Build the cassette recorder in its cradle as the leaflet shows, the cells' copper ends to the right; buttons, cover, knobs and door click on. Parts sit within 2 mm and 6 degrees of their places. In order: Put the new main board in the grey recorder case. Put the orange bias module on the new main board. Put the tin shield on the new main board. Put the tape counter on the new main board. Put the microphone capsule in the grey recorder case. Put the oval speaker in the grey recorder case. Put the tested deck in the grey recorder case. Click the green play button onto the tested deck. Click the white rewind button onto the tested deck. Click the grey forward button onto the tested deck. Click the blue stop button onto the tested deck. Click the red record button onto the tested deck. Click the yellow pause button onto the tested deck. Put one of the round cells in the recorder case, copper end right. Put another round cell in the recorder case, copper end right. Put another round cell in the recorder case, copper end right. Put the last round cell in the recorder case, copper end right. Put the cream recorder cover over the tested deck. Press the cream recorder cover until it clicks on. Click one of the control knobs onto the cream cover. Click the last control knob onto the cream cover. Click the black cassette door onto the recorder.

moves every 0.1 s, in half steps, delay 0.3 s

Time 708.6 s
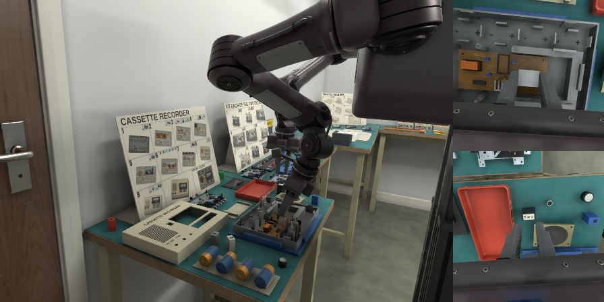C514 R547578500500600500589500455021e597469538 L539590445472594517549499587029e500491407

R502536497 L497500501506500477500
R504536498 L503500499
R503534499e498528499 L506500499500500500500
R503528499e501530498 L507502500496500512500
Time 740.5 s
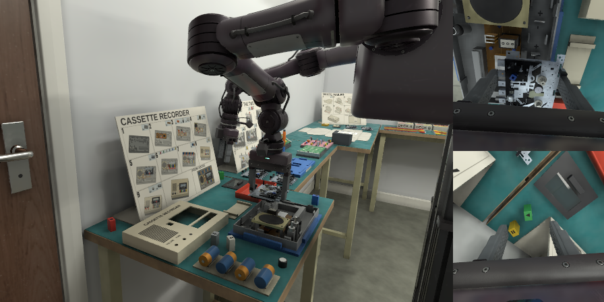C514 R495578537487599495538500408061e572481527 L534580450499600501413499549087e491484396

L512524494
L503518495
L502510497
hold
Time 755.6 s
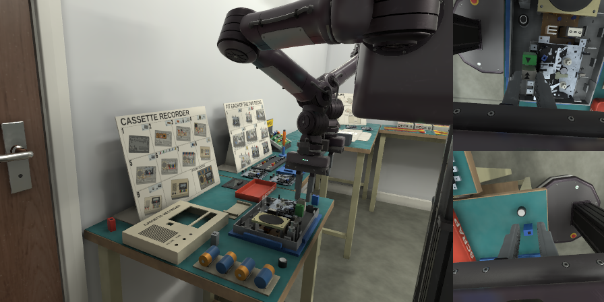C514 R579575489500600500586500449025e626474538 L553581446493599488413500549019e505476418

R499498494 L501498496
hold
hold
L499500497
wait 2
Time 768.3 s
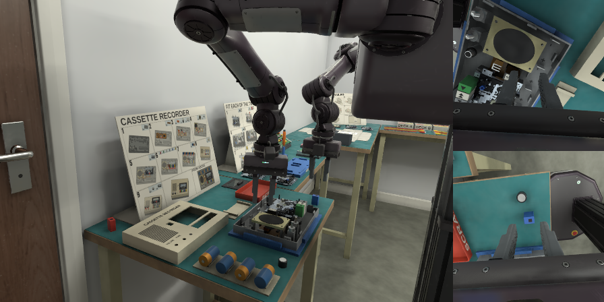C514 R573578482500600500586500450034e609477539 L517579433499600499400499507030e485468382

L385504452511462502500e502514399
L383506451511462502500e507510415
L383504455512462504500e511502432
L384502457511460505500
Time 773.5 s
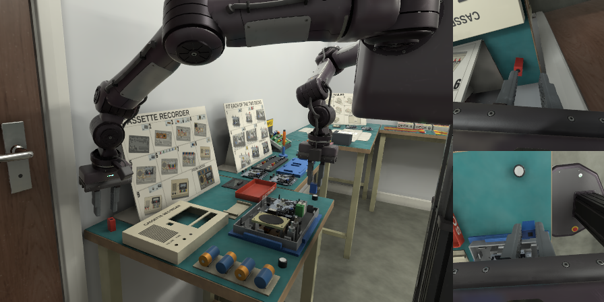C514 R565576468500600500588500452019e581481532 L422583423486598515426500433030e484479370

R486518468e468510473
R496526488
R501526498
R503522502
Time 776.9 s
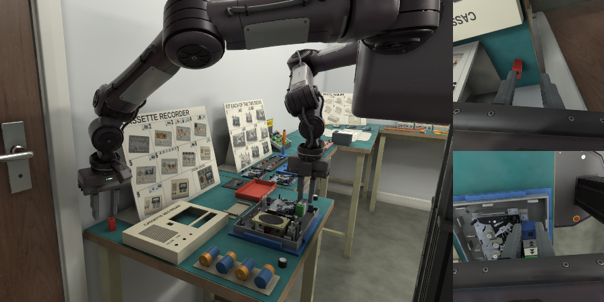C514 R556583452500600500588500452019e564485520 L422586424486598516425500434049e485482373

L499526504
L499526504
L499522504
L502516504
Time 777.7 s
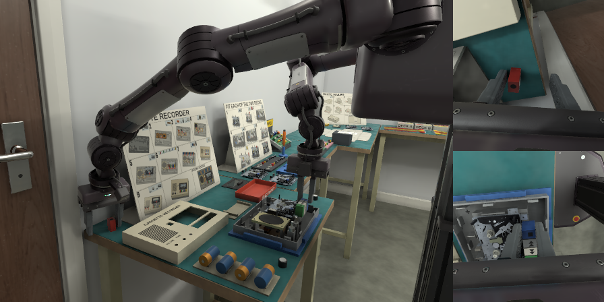C514 R556583452501600500588499452019e564485519 L420597426487598516424501435062e489491383

hold
hold
L506496499
L508494498
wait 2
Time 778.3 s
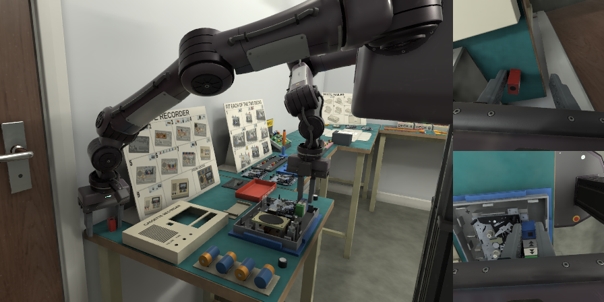C514 R556583452501600500588499452019e564485519 L420597426487598516424500435062e489491383

hold
R503500499500500500515 L507498500500500500460
R503500499500500500511 L506498499499500502460
L503498499499500502460
hold
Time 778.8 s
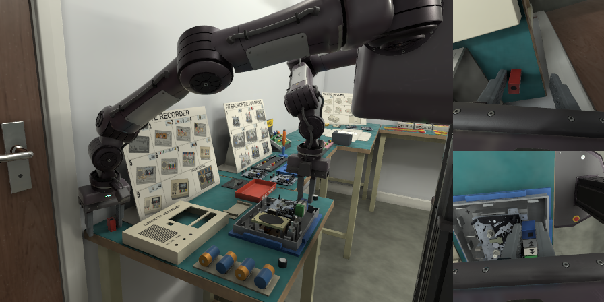C514 R556583452501600500588499452019e564486519 L420596426487598516424500434062e488491382

L506496499500500500460
L507496497500500500462
hold
hold
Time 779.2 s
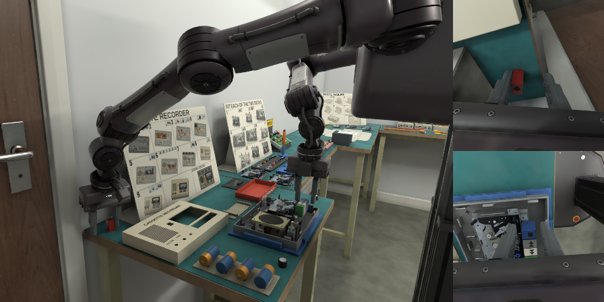C514 R556583452501600500588499452034e564486519 L420597426486598516424500435024e488491382

R502500501
hold
R502492501 L506490499
R501474503 L506474499
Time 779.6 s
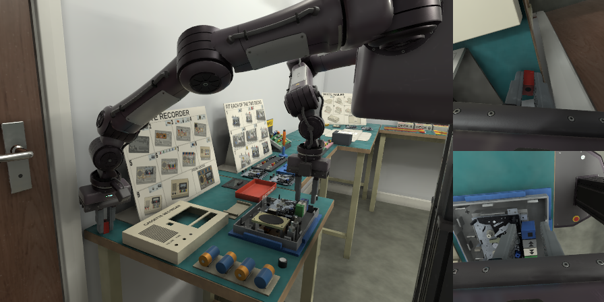C514 R556584452501600500588499452030e564486519 L420596426486598516424500435014e488491382

R491468520499502502500 L504460498
R475478553495506504500 L503454495e489464485
R459492584491508506500e587464565 L506458487
R450500601490510508500 L510468478
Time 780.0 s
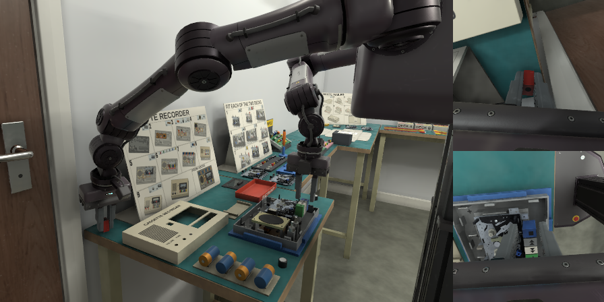C514 R555579454500600499587499451030e566483522 L420592426486598516424500435014e487487378

R446504606491510506500 L523482467
R445506605491510506500 L543492459
R443506604490510508500 L561496457
R445506605490512508500e543490512 L581500454
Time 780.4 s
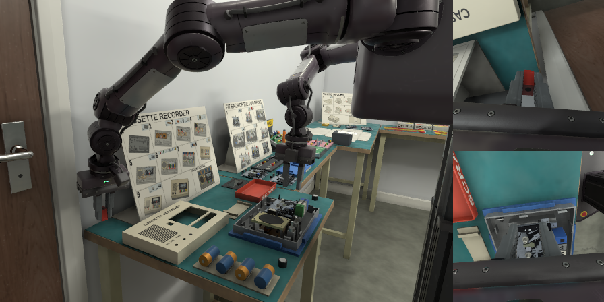C514 R546579472496600493584500446030e585477534 L422586422486598515424500434014e484479369

R445506605492512509500 L597498465
R445506605492510509500 L613498491
R442506606492510509500 L617498525e505496479
R437504605492512509500 L607498564e495502525
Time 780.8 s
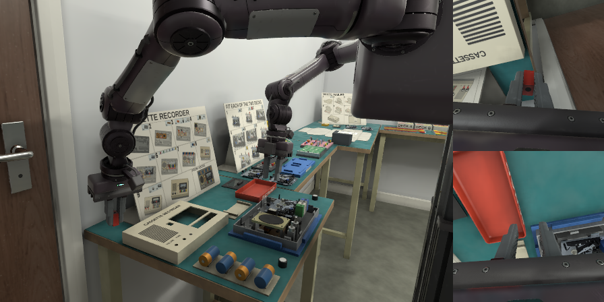C514 R533580495491599486579499439030e596475537 L436585413486598516425500434014e485475350

R432504599493510507500 L591496590e488506560
R425504591494508508500 L583498601e488510581
R419502578497506505500 L577498604501498498500e493518588
R419498561 L577498604e499520597
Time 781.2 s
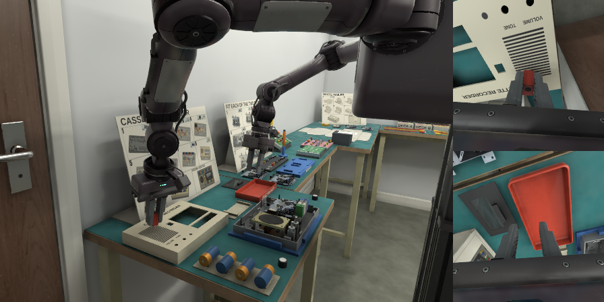C514 R520582518483597481574499433030e594476537 L460585422486598516424500434014e485475352

R426496544502502501500 L573502599e505520598
R438498533 L567510590e512522596
R451500525 L557518573
R463502511 L538528551
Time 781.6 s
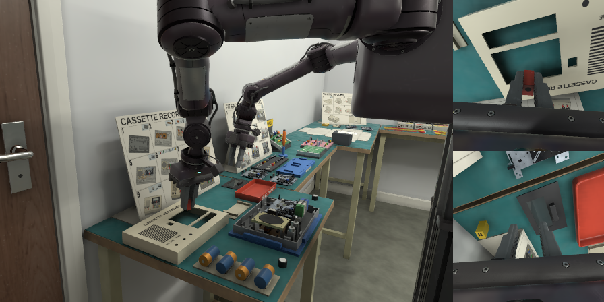C514 R502582534480596478572499431030e578479531 L476585445487598516425500434014e484479372

R478504500 L522534528
R492502494 L509532511502498501500
R501498496 L503526499
L501518496
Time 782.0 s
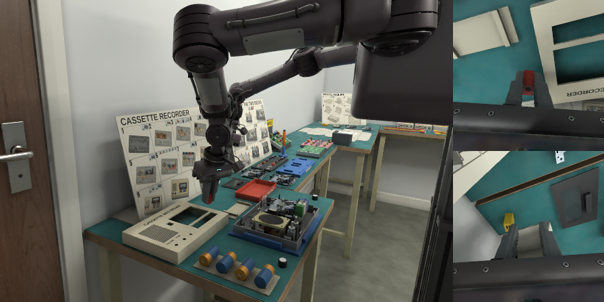C514 R491583539480596479572500431030e568482524 L487591460487598515425500434014e488485385

L499512497
L501508498
L501506498
hold
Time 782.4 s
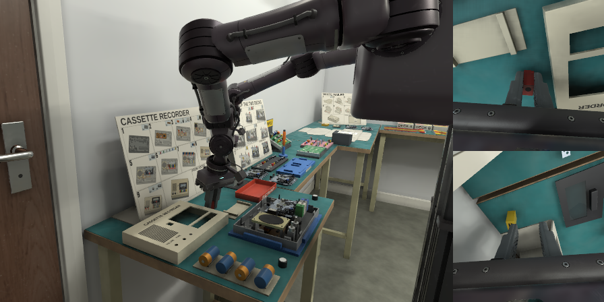C514 R491583539480596479572500430030e568482523 L487596460486598516426500433014e489488386

hold
hold
hold
hold
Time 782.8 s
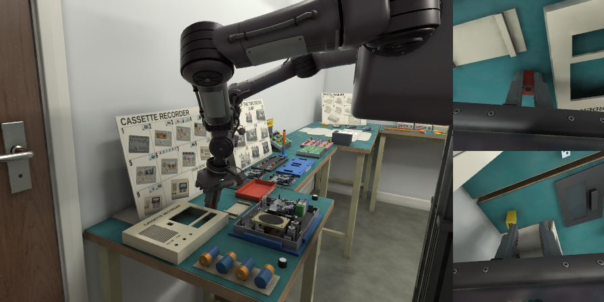C514 R491583539480596479572500430030e568482523 L487596460486598516426500433014e489488387

R502496494
hold
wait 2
L501498498
hold
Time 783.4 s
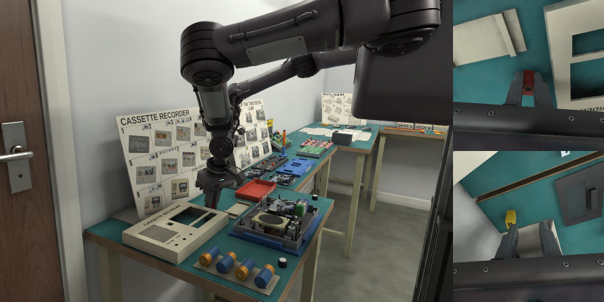C514 R491583538480596479572500430030e568482523 L487596460486598516426500433014e489488387

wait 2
L501498496500500500515
L501498496500500500513
hold
L501500498
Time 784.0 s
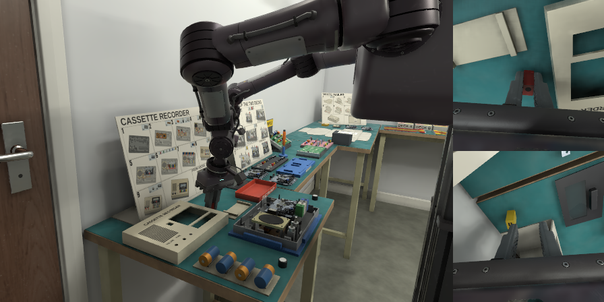C514 R491583538480596479572500430030e568482524 L487596460486598516426500433014e489488386

hold
L501488498
L499470497
L499460497500522500500
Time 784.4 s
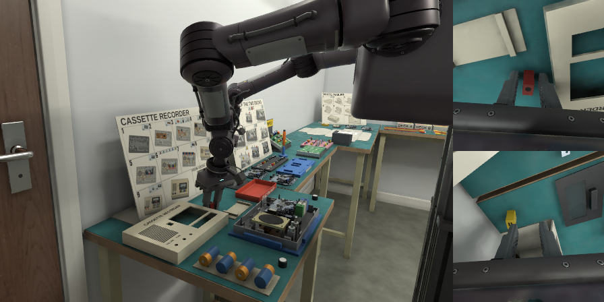C514 R491583538480596479572500430030e568482524 L487597460486598516426500433027e489488387

L502460497498554499500
L502464497497576498500e493456500
L502466497496586499500e495452507
L501468496496592499500e498458513
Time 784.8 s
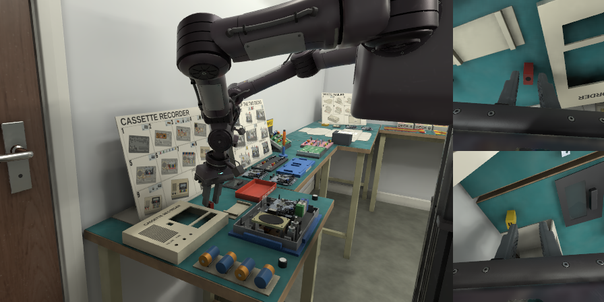C514 R491583538480596479572500430030e568482524 L487589460490598518414500449027e487483384

L499470494496594499500e501460516
L495470494497592501500e505458521
L494472491496592502500e508456527
L492478490496584502500e507474525
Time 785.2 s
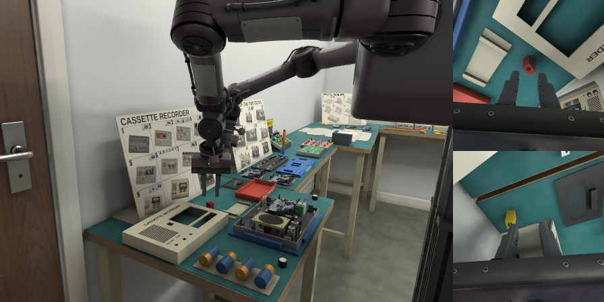C514 R491583538480596479572500430030e568482524 L487582460504599516403500523027e486472385

L491486492498568503500e508494520
L495494494499542502500e504502512
L499498494500518500500
hold
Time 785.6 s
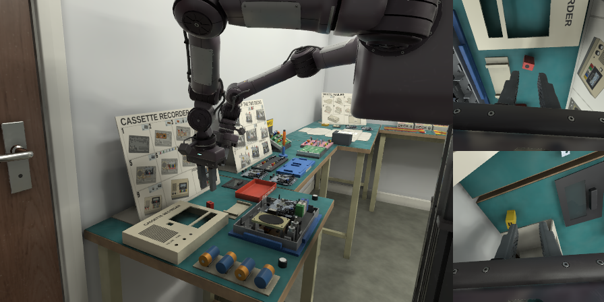C514 R491583538480596479572500430030e568482524 L485578459510599511428500569027e488466389

hold
L501498498
hold
hold
L499500497
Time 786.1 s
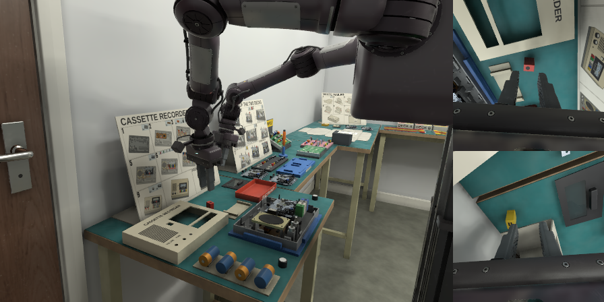C514 R491583538480596479572500430030e568482524 L485578458510599510433500575027e488466389

L497500498
hold
hold
hold
L507524500500500500507
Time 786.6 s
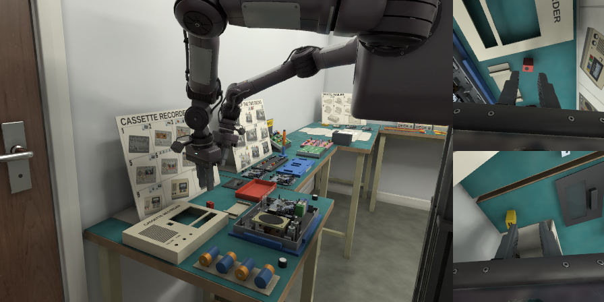C514 R491583538480596479572500430030e568482524 L484578458510599510433500575027e488466390

L509548504
L509554504e506552519
L505544503e506548512
L504532501
L504522498
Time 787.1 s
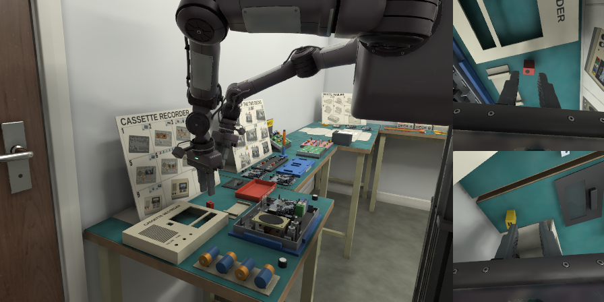C514 R491583538480596479572500430030e568482524 L485586459511599509433500575034e489473392

hold
L501502498
hold
hold
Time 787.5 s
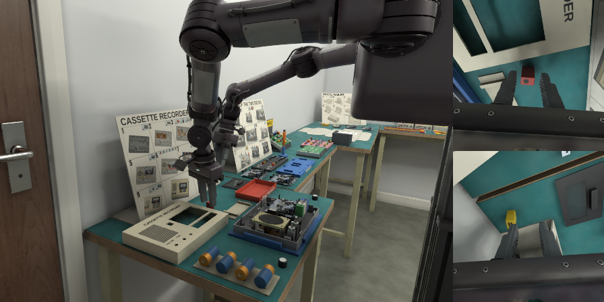C514 R491583538480596479572500430030e568482524 L486592460511599509433500575034e489477393

hold
hold
L501498496
L502498494
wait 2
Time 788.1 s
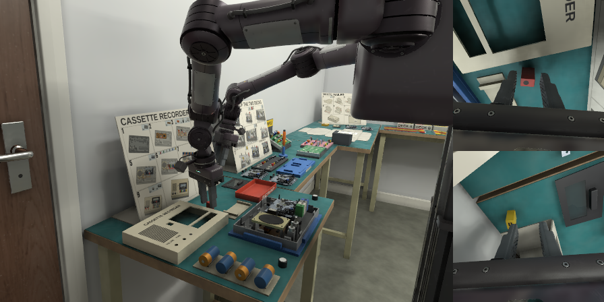C514 R491583538480596479572500430030e568482524 L486592460511599509433500575034e489477393

hold
L501498498500498500466
hold
hold
hold
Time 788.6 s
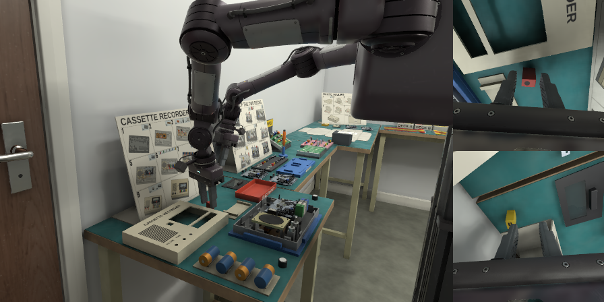C514 R491583538480596479572500430030e568482524 L486592460510599509433500574034e489477393

hold
hold
hold
hold
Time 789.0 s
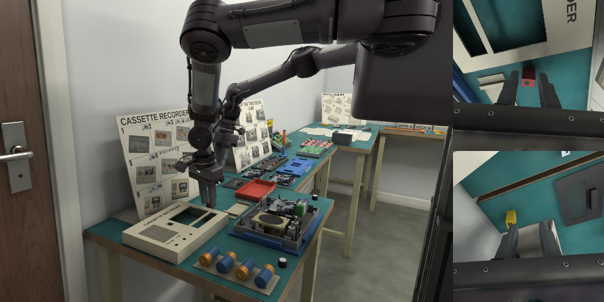C514 R491583538480596479572500430030e568482524 L486592460510599509433500574020e489477393

L501488496
L502470497
L512446494500498500500
L535426485500494500500
L561426472500488500500e487454462
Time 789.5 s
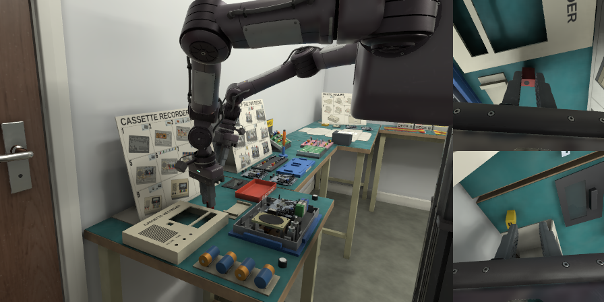C514 R491583538480596479572500430030e568482524 L486589460510599510433500574019e489476392

L591446460500486500500
L608468453500484500500
L615486450498484499500
L616494451498484499500e498510492
